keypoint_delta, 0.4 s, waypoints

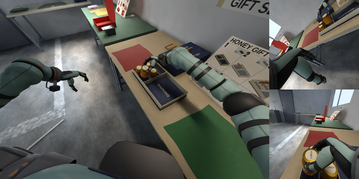R 55 385 440, -64 75 -14, -22 0 98, 45, tips 12 10 104, 18 67 105, 3 68 105. L -301 368 300, 0 100 0, -46 0 -89, 63, tips 13 -1 105, 17 -78 106, 4 -77 105. Base. Camera 511, -3 82 58, 100 4 0

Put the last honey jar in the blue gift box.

R500548501497499514504500485t503525495i499484497m501491498 L500500500498500496503500504t500500500m500500500 B500500500
